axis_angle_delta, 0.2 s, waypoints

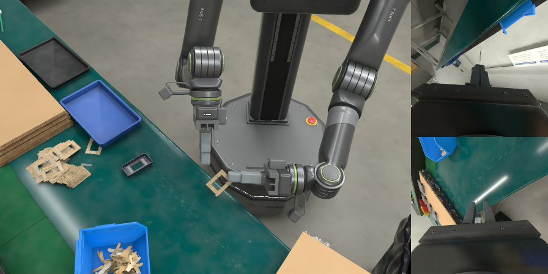R 549 -246 83, 64 2 -77, -77 -11 -63, 18. L 579 -181 54, 0 -100 0, 73 0 69, 0. Camera 1075 -225 814, -62 -2 -78, -5 100 1

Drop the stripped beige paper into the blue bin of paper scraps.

right position: 0.5 1.4 -0.1; rotation: 0.92 -0.25 -0.30 5.0
left position: 0.0 0.0 0.1; rotation: -0.01 1.00 0.00 1.6; gripper: 0.5
